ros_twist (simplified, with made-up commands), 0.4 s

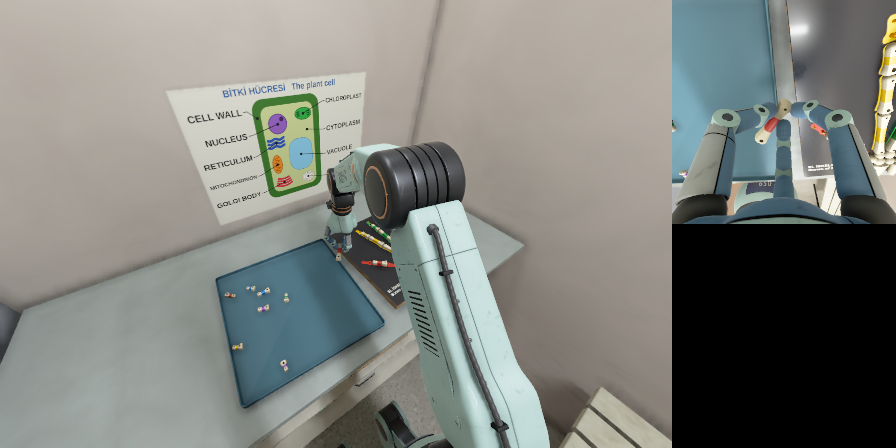R 526 -153 77, -1 -1 -100, -58 -81 1, 15, tips 0 -17 146, 15 8 146, -10 6 144. Base. Camera 53 165 646, 65 -41 -64, -53 -85 0

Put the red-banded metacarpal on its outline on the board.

twist: {linear: {x: -0.106, y: -0.114, z: 0.001}, angular: {x: -0.02, y: 0.01, z: 1.40}}
gripper: {position: 0.000}
thumb: {thumb_x: 0.000, thumb_y: 0.000, thumb_z: 0.000}
index: {index_x: 0.000, index_y: 0.000, index_z: 0.000}
middle: {middle_x: 0.000, middle_y: 0.000, middle_z: 0.000}
cmd_vel: {linear: {x: 0.000, y: 0.000}, angular: {z: 0.000}}
